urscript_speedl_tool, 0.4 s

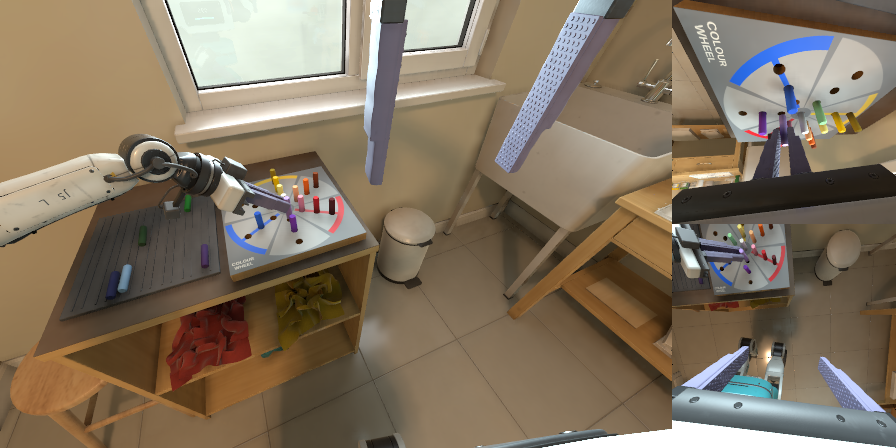R 105 127 210, 0 100 0, 99 0 15, 128. L -126 370 432, 56 71 43, -61 0 79, 13. Base. Camera 451, 0 71 70, 100 0 0

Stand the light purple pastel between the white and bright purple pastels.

speedl(in_tool([0.000, 0.000, 0.000, 0.00, 0.00, 0.00]), a=5) # right
rq_move(0) # right
speedl(in_tool([0.034, -0.001, 0.034, 0.00, 0.00, 0.00]), a=5) # left
rq_move(236) # left
set_base([0.000, 0.000, 0.000])
